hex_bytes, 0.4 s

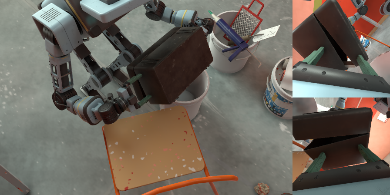R -24 1295 789, 72 9 69, -36 -80 48, 104. L 219 1422 1116, -54 -18 -83, -31 95 0, 104. Camera 1975, -1 87 49, 100 1 0

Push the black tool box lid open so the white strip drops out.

7969747F376486652B0C08D172981071B838A350C6
